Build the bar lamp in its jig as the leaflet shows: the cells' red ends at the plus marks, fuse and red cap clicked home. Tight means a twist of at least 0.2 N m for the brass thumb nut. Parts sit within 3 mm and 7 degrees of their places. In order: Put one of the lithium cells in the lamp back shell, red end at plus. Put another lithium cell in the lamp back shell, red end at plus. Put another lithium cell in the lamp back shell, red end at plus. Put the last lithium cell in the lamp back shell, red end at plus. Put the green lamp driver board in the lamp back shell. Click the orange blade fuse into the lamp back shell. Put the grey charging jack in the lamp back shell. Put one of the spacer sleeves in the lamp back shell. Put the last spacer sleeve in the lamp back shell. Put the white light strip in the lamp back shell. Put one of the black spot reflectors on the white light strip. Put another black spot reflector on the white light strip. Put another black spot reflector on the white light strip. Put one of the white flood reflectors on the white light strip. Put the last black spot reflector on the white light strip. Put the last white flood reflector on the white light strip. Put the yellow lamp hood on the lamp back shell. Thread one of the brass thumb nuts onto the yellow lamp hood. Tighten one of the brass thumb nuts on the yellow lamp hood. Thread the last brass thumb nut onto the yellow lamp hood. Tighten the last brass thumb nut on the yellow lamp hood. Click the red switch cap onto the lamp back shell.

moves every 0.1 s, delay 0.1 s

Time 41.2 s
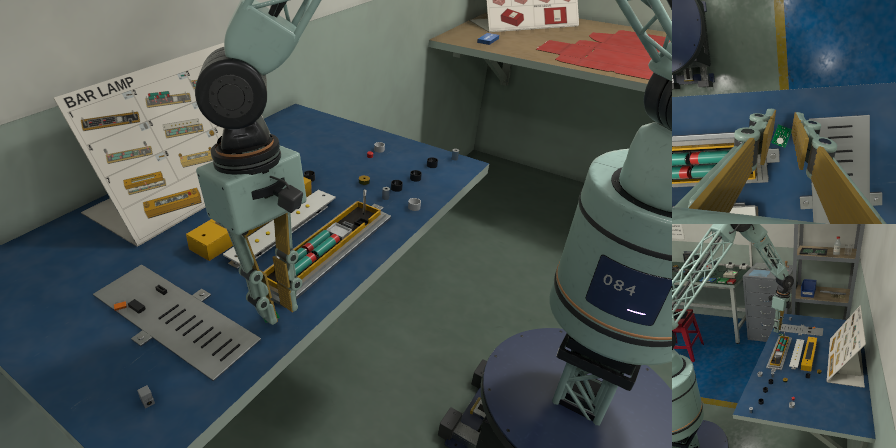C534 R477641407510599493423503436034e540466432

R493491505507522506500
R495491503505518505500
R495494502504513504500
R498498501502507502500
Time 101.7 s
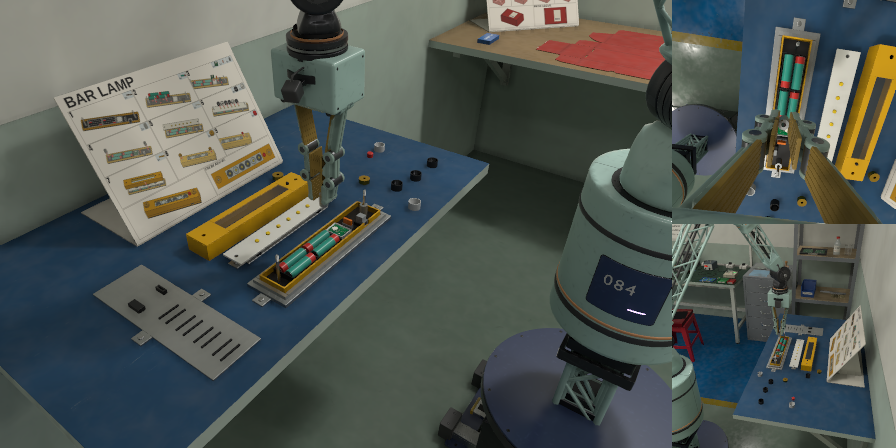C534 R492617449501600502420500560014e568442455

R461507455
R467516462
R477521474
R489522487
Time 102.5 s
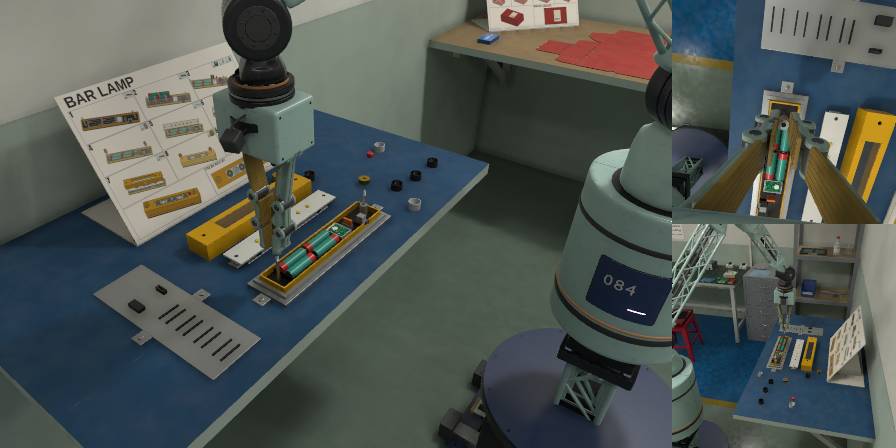C534 R475626429500600500420500560014e552454443

hold
R499502500
R499504500
R499505501
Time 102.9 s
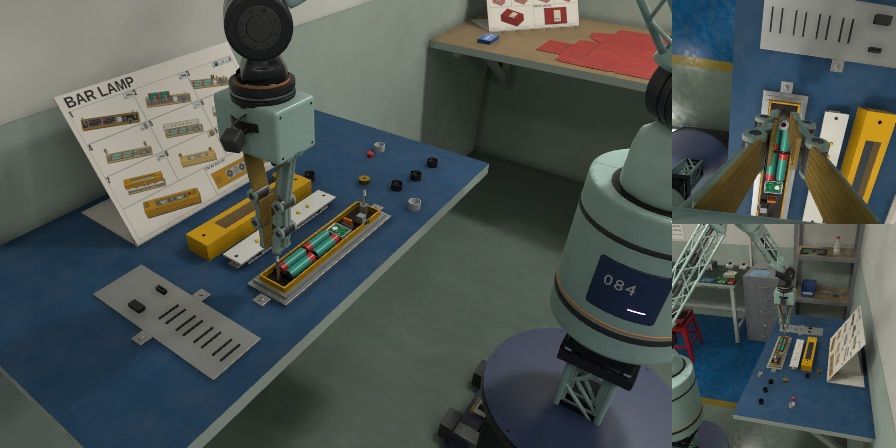C534 R475626429500600500421500561014e552454443

R500505501
R501504500
R500503500
hold
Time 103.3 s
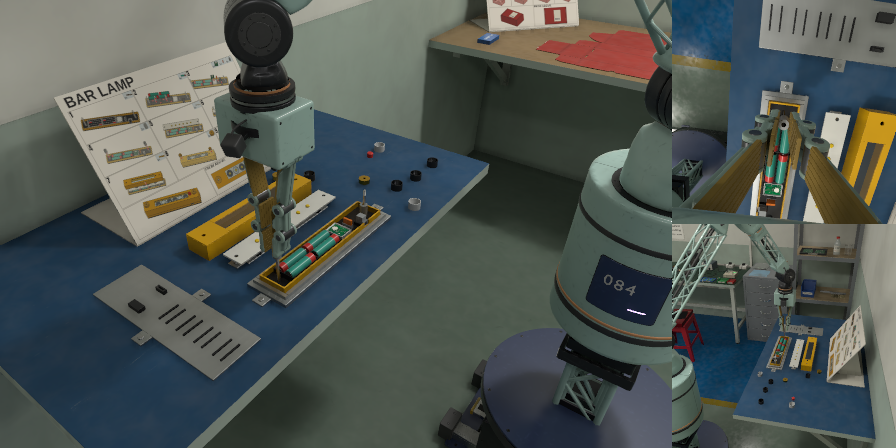C534 R475628429500600500421500561014e551455443

hold
R500501500
R500509500
R500517500
R500522500
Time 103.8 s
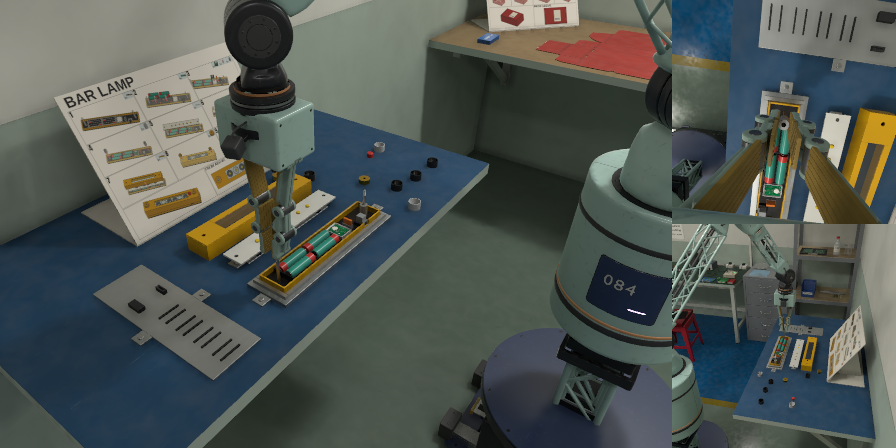C534 R475630429500600500421500561014e550456443

R500521500
R500521500
R500517500
R500509500
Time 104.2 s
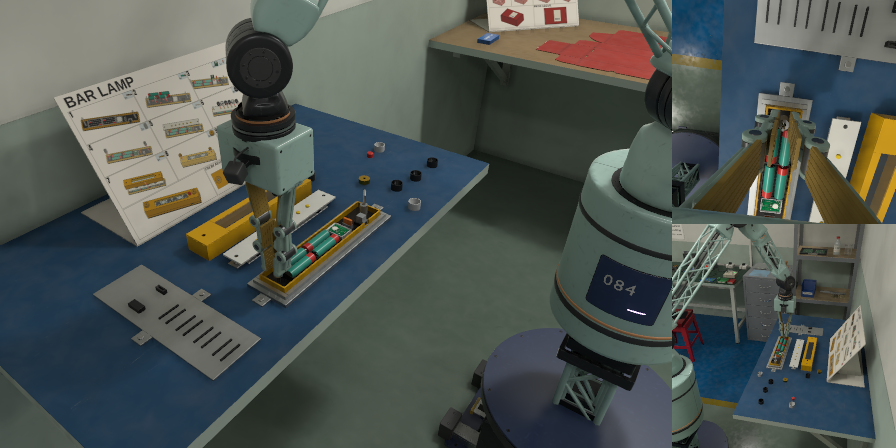C534 R475639429500600500420500561014e544461442

R500503500
hold
hold
R501500500500500500540
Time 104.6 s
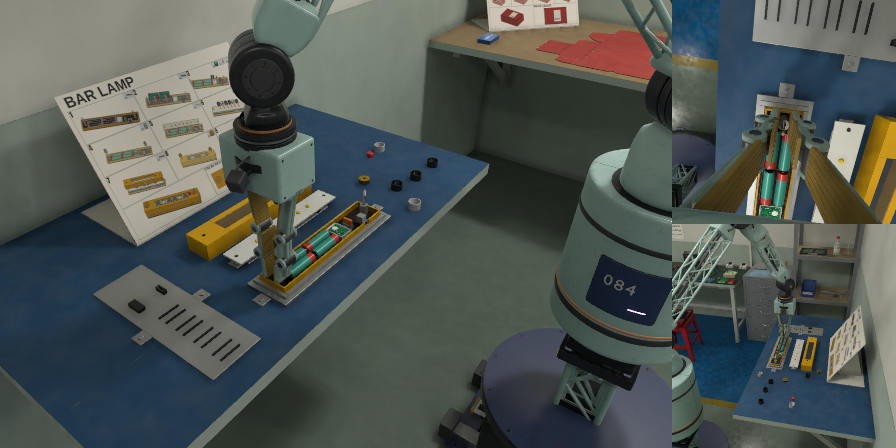C534 R475642429500600500421500561014e543462441

R500500500500500500540
R500500500500500500540
R500500500500500500540
R500500500500500500538
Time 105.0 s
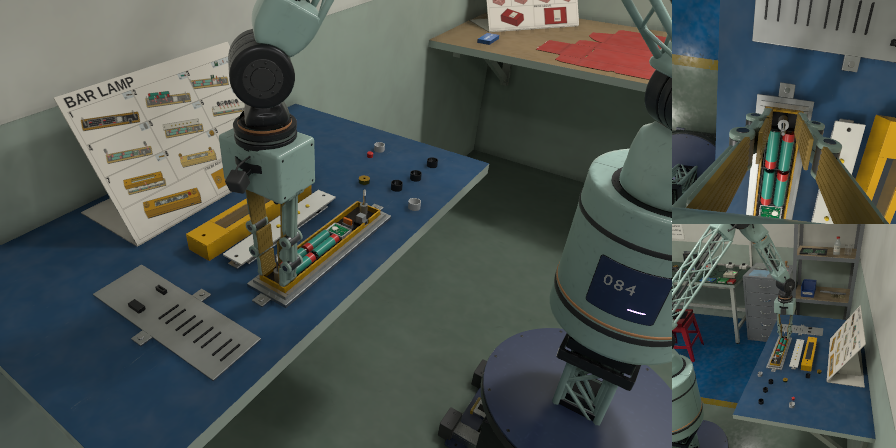C534 R475642429500600500421500561043e543462441

hold
hold
hold
hold
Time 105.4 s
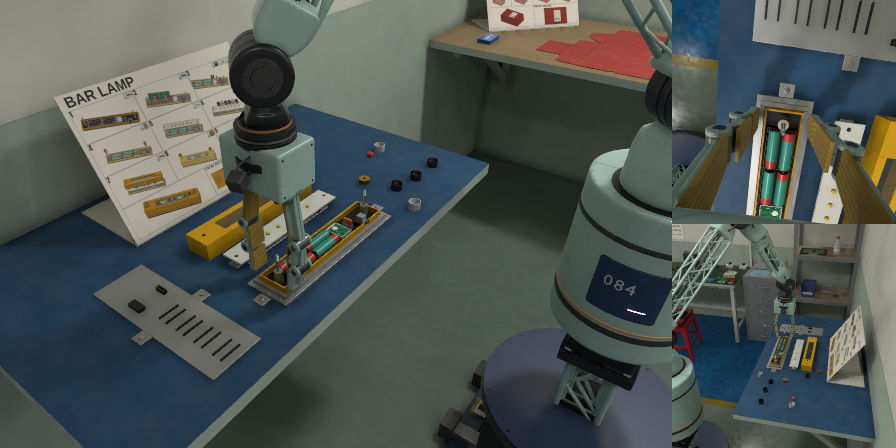C534 R475642429500600500421500561074e543462441

hold
R500494500
R500485500
R499474505
R496467512
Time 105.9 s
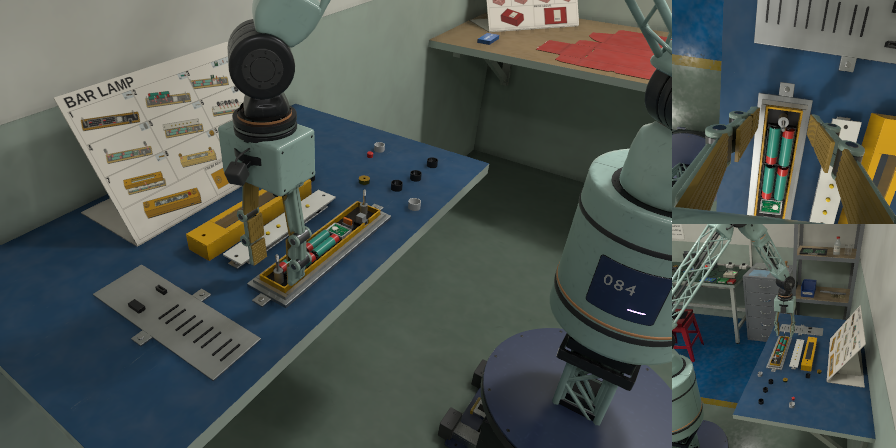C534 R475637429500600500420500561074e545460442

R492469526
R486482541
R482496553
R482503556500501499500
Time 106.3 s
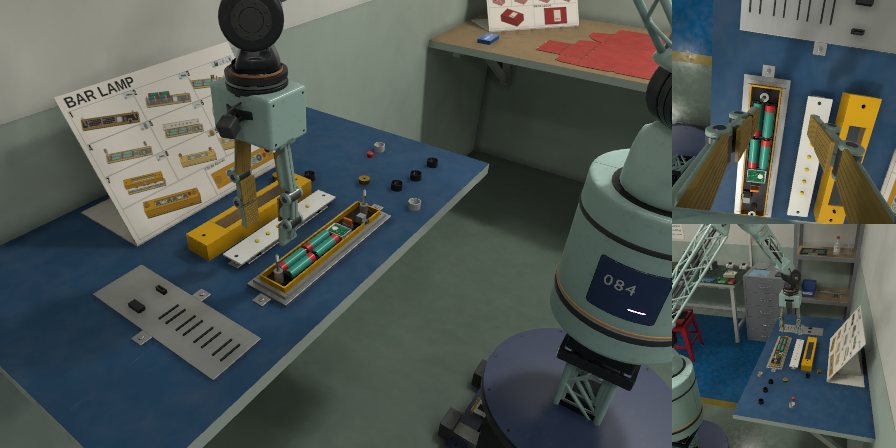C534 R470627443500600499420500561074e550455449

R481506556
R482508555
R483509550
R485509543
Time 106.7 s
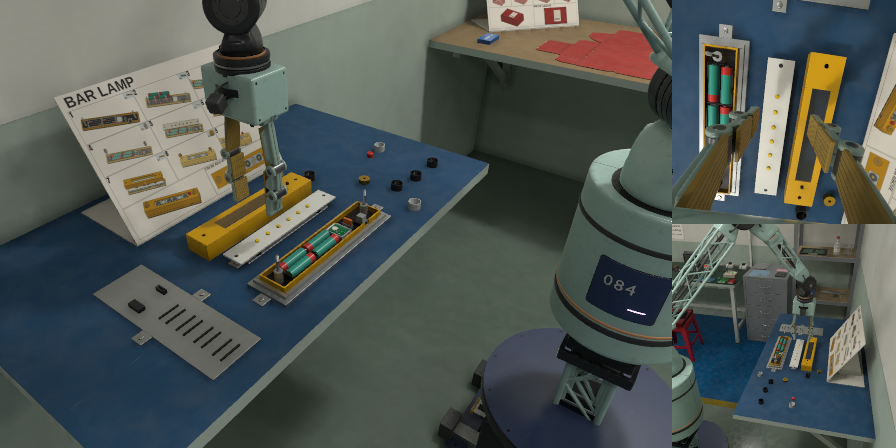C534 R462629467501600498421502561074e544459464

R489509533
R493510522
R497508511
hold
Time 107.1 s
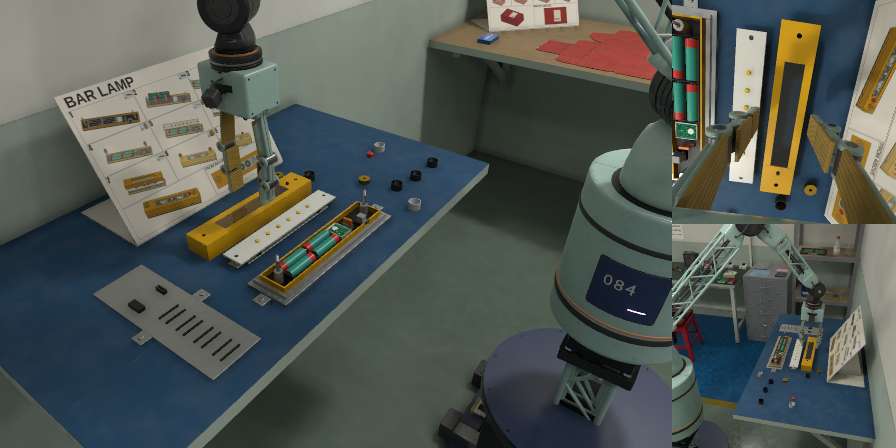C534 R458633479501600498421502561074e540464472

hold
hold
hold
R500507501501501501500
